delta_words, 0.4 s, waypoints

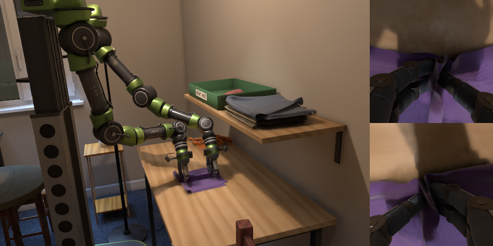R -41 648 1347, 1 100 3, -28 -3 96, 1, tips 0 -12 145, 12 6 147, -12 6 147. L 99 649 1389, 1 100 1, 28 1 -96, 0, tips 0 13 146, 12 -5 146, -12 -3 147. Base. Camera 670, -2 27 96, 100 6 0

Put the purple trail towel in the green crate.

R left 61 up 134 near 18 tipaway 5 ccw 19 tipright 15 close 1t500515493i500487494m500487494 L left 84 up 135 away 23 tipaway 1 ccw 19 tipright 16t500483493i500511495m500513494 B500500500
